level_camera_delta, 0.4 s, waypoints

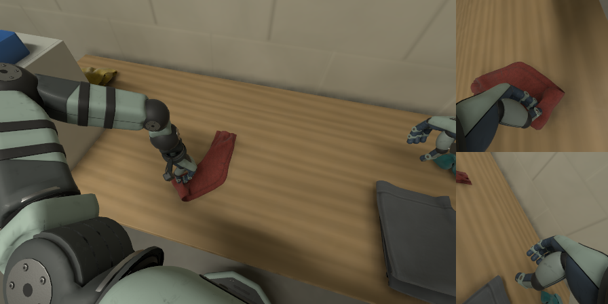R 439 399 294, 0 100 -1, 0 1 100, 36, tips 13 15 104, 18 63 106, 3 63 105, -11 64 102. L -154 605 321, -46 86 -21, -78 -51 -36, 0, tips 16 -38 102, 19 -49 106, 7 -45 105, -11 -40 102. Base. Head 26 54. Camera 651, 0 82 58, 100 0 0

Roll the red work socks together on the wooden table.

R499500500500500500501t500500500i500500500m500500500r500500500 L514502506489500526500t502472482i498522488m497511494r500499500 B500500500
